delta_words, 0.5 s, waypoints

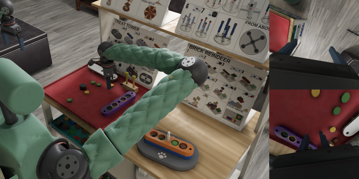R -129 913 1232, 1 100 -1, -15 1 99, 34. L -640 764 1384, 0 100 0, -86 0 52, 110. Camera 989, 1 61 79, 100 -1 0

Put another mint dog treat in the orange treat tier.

R left 66 down 19 away 87 tipaway 0 L up 1 near 1 tipaway 0
